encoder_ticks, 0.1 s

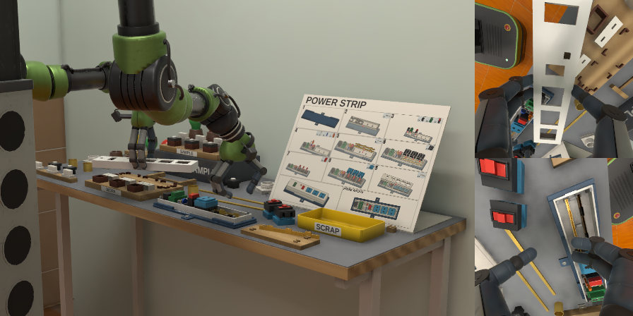R joints -5 1 83 -32 -55 -128, 521 -230 51, 1 -2 -100, -82 57 -2, 47, tips 0 -32 130, 12 31 131, -12 31 130. L joints -23 11 81 -24 -59 -141, 565 52 107, -1 0 -100, 99 16 -1, 51, tips 0 33 145, 12 -35 146, -12 -35 146. Torso joints 779. Base. Camera -957 -877 444, 90 40 -18, 40 -92 0
1987,2057,2996,1688,1423,590,47,0,-32,130,12,31,131,-12,31,130,1781,2172,2966,1777,1376,447,51,0,33,145,12,-35,146,-12,-35,146,779,0,0,2048

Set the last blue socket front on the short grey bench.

1919,2033,3024,1726,1435,533,47,0,-33,130,12,31,131,-12,32,130,1781,2173,2966,1777,1376,447,37,0,1,134,12,-5,136,-12,-6,137,779,0,0,2048
